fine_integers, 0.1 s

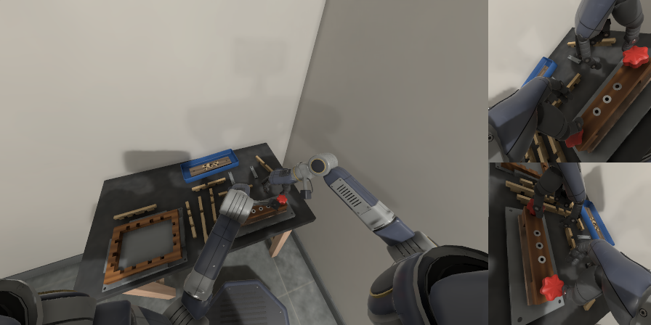R 461 -159 95, 0 0 -100, 42 91 0, 44, tips 8 22 123, 23 81 125, 7 81 125, -10 40 66, -22 39 59. L 417 -26 96, 0 0 -100, -100 9 0, 40, tips 22 -26 123, 23 -81 125, 7 -81 125, -10 -40 66, -22 -39 59. Base. Camera 114 -7 673, 67 -4 -74, -7 -100 0
46126,-15861,9460,6767,30663,9,4376,849,2223,12315,2333,8092,12534,678,8107,12517,-974,4037,6621,-2172,3947,5936,41672,-2565,9563,-21183,23161,17,4046,2210,-2580,12300,2349,-8116,12509,652,-8136,12517,-979,-3982,6602,-2162,-3904,5918,0,0,0

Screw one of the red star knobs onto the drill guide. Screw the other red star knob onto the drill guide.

44568,-16391,9394,6744,30695,-12,5778,1149,723,12415,2331,8099,12534,675,8105,12513,-977,3976,6598,-2158,3946,5940,40521,-1517,9524,-21211,23134,34,5615,2210,-880,12500,2352,-8113,12509,656,-8149,12518,-980,-3965,6589,-2127,-3890,5860,-10,-19,-4
